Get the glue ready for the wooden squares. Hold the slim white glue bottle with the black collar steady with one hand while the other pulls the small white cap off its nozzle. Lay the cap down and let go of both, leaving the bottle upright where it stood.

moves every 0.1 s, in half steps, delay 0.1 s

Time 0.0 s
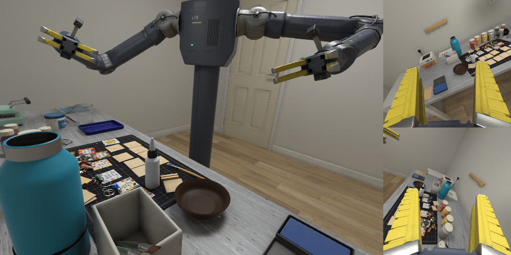C518 R404489408556507417424465445110e371503541 L572497370422520440446529579110e679454457

hold
R505504496 L493502498
R512510492502500499500 L484504497499502503500
R524522484503500497500 L466510492497504505500
R538536475505500496500 L445518487498506507500
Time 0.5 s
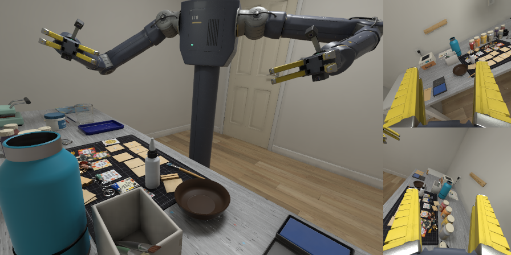C518 R406491407556507417424466445110e372504541 L569498370422519441447529580110e679456456

R552550466507502496500 L425524483499508509500
R560558459509502495496 L412528481499508509493
R563558460509502495500 L412528481501510504500
R553552463509502495500 L422526481506510498500
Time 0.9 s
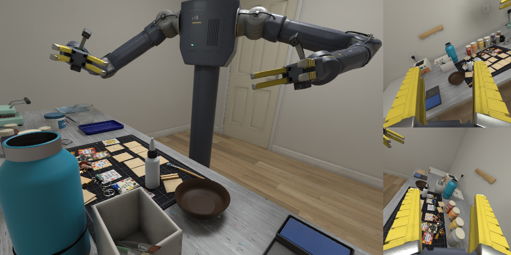C518 R418502399556510418422472444106e375509534 L552503366417513446450526583103e671473448

R547544470507500496495 L432522485508510493490e456492437
R543542471508500497500 L439520487510512491500e458474436
R539540472508502497500 L443520487511512490500e458464436
R538536475505502496500 L448518490511510488500e458458438
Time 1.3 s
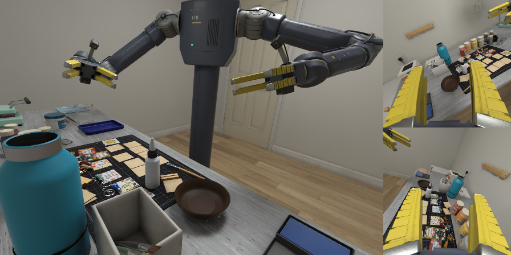C518 R428512392556512418421477443101e379513526 L537508362413520454459523588094e660475434

R537536477505500496494 L448518490511510488490e455454439
R539536477506500498500 L445522487512510485500
R537536473506502498500 L445518487513510483500
R540536474507502496495 L452518488513510483489
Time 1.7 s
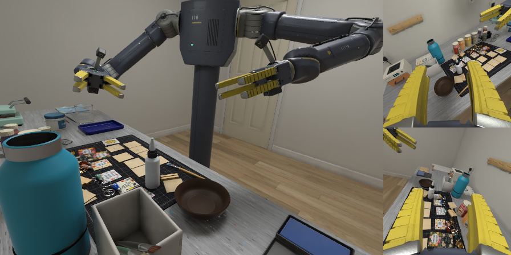C518 R437520387556514418420481443096e384517520 L525512360412531463467519593085e650466421

R543542471507500496500e532524468 L447520486513508481500
R548548467508500497500e541528463 L437524487516508478500
R557554462509502495494e545528458 L430522485517508473489
R564558458509502495500 L423526483517506469500
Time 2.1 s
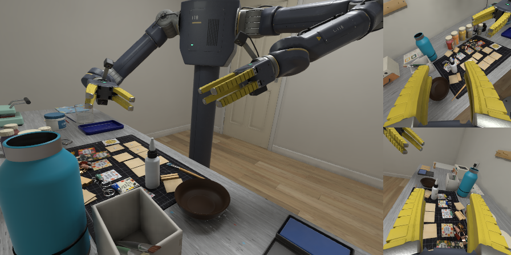C518 R447529380556517419420487442090e391522513 L512517357416546473476512596072e635452407

R565564455509502495493 L417528479517502467486
R565566455511502494500 L413530478512498467500
R566562457511502494494 L415528480509498470487e337436472
R557554462509502495500 L427522484505498477500e374466487
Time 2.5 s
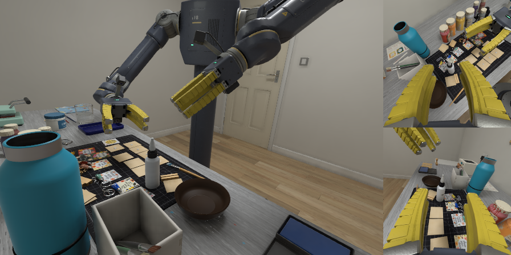C518 R462543370556520420419495442078e403528502 L494523352428567481480507598053e603433395

R547546470508502497500 L448520490506500481500
R531532479506502498500 L467512496511504484500
R516518486 L480508498514506485500e473520496
R508508493
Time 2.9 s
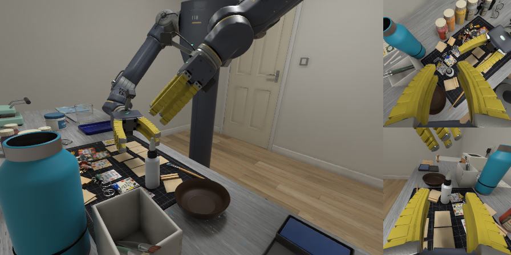C518 R471552365556522420418500443076e414532495 L485526350437577487482502598046e583430392

hold
L499498503500500500500
hold
L500502500500500500496
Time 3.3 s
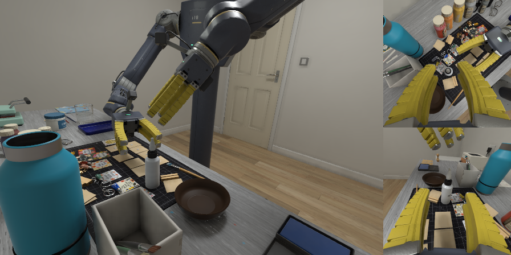C518 R471552364556522420418500443076e415532494 L484526350439579489483500599046e582432392

R504504494 L497504499
R510508484500500500497 L495510497
R518512473 L491518497
R525518462 L486526496
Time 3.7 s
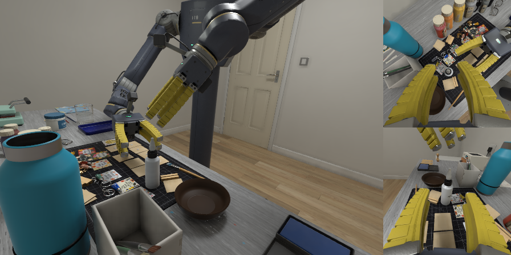C518 R473553362556522420418500443076e417532493 L483528349439579489483500599044e581433392

R531524454500500500490 L482534496500500500490
R532526449501500502484 L480540496
R529524455 L484546497
R525518462502502499491 L489544497
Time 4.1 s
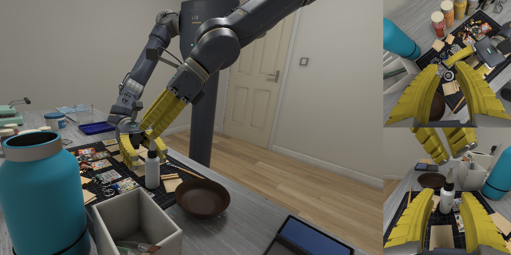C518 R480558352556522420418500442059e428533484 L479536349439579490483500599036e577440391

R518514473 L495538497
R511508484501500502475 L497528499e503534501
R503504495501500502500 L499520503
L500512500
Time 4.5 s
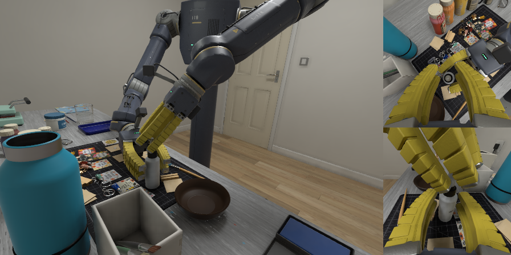C518 R483561347556523420418500442039e436532478 L478543348439579490483500599036e575448391

hold
hold
R502500499500500500494
hold
L500500500500500500487
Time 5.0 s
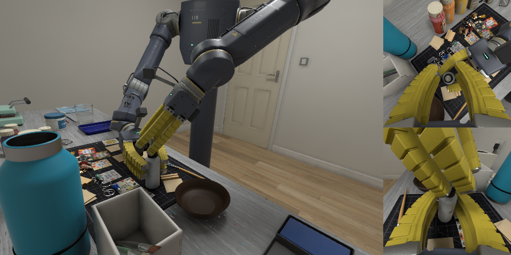C518 R483561347556523420418500443033e436531478 L478544348439579490483500599036e575450392

hold
hold
hold
hold
hold
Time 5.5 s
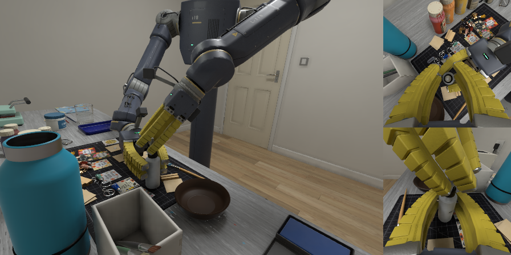C518 R483561347556523420418500443033e436531478 L478544348439579490483500599025e575450392

L500500500500500500483
hold
hold
hold
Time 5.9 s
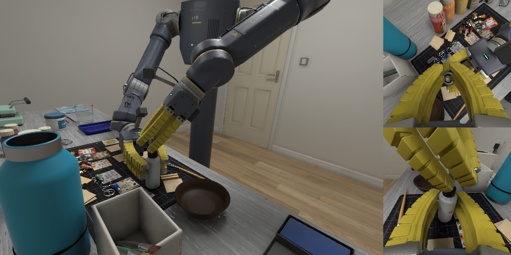C518 R483561347556523420418500443033e436531478 L478544348439579490483500599011e575450392

hold
L500496500500500500496
L500492500
L500484500
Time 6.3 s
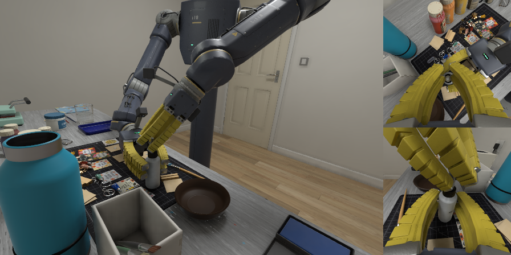C518 R483561347556523420418500443033e436531478 L478544348439579489483500599010e575450391

L500476500
L501470502
L500466500
L502468499
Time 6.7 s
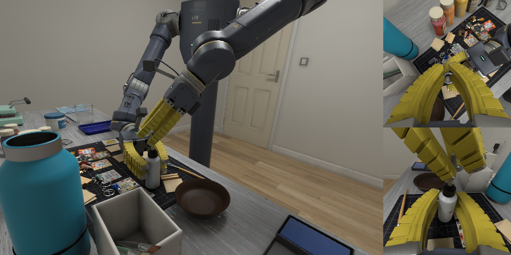C518 R483561347556523420418500443033e436531478 L478539349439579489483500599010e576446391

L503478501
L500488500
hold
hold
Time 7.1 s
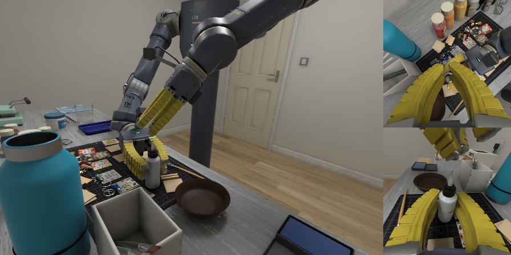C518 R483561347556523420418500443033e436531478 L478534349439579489483500599010e577441391

hold
L509502497
L522502495
L541502491
